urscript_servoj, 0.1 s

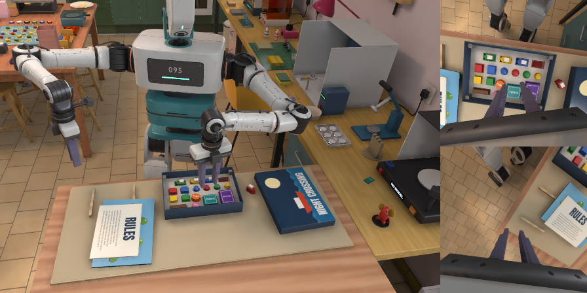R joints 106 60 -99 109 -81 92 -81, 431 -290 152, 0 0 -100, 78 63 0, 28. L joints 76 41 -74 111 85 -99 100, 412 158 91, -4 -3 -100, -53 85 -1, 36. Torso joints 352. Base. Camera 1299 240 931, -79 -4 -61, -9 99 5
servoj([1.8415, 1.0483, -1.7314, 1.8981, -1.4211, 1.6002, -1.4117]) # right
rq_move(199) # right
servoj([1.3207, 0.7193, -1.2877, 1.9324, 1.4816, -1.7305, 1.7393]) # left
rq_move(183) # left
set_torso([0.352])
set_base([0.000, 0.000, 0.0000])

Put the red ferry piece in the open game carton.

servoj([1.8418, 1.0481, -1.7318, 1.8992, -1.4219, 1.6006, -1.4104]) # right
servoj([1.2748, 0.9200, -1.2379, 2.0239, 1.5321, -1.7156, 1.7996]) # left
set_base([0.000, 0.000, 0.0002])
